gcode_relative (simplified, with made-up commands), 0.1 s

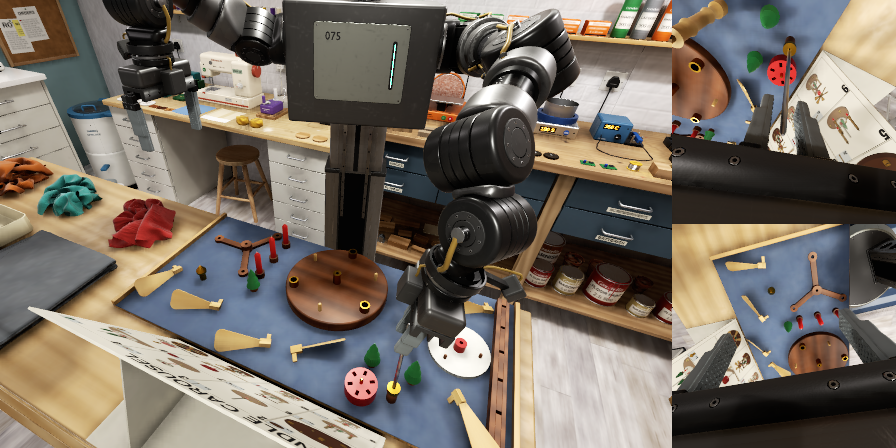R 414 -328 341, 0 0 -100, -96 29 0, 110. L 688 114 181, -3 -26 -97, 99 -10 0, 23. Camera 990 40 587, -80 -8 -59, -12 99 3

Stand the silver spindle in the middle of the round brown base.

T2 G91 G1 X-0.3 Y0.3 Z-9.2
